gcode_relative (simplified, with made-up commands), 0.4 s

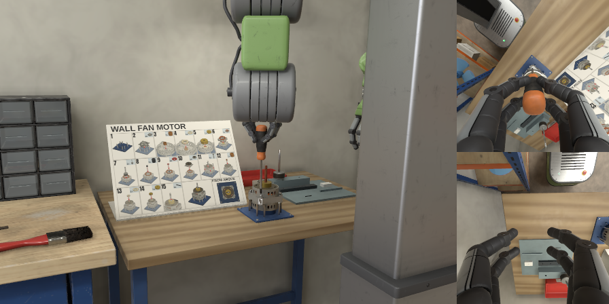R 457 -403 205, 0 0 -100, 0 100 0, 48, tips 19 -32 146, 18 32 147, -18 32 147, -18 -32 147. L 494 -35 244, 0 0 -100, 79 61 0, 7, tips 19 13 146, 18 -11 146, -18 -10 146, -18 12 146. Base. Camera -519 538 423, 89 -41 -19, -42 -91 1

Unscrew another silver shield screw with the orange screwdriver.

T2 G91 G1 X1.3 Y-0.4 Z0.2 A-0.5 B0.0 C-47.5 S0.0
